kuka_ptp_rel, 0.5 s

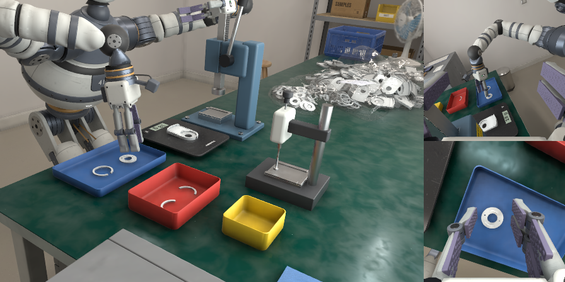R joints -25 127 -126 111 101 70 28, 455 -247 59, 20 4 -98, 39 -92 5, 51. L joints 144 64 81 102 4 -64 87, 367 103 332, -19 -98 -8, -92 20 -32, 120. Torso joints 347. Camera 1017 -837 424, -46 79 -41, 84 53 7

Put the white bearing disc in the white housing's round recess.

R: PTP_REL {A1 -5.40, A2 -1.44, A3 2.99, A4 1.14, A5 -4.18, A6 -0.14, A7 1.82}
L: PTP_REL {A1 -0.37, A2 0.07, A3 -0.17, A4 0.11, A5 0.00, A6 0.04, A7 -0.33}
SET_torso({t1 1.9})
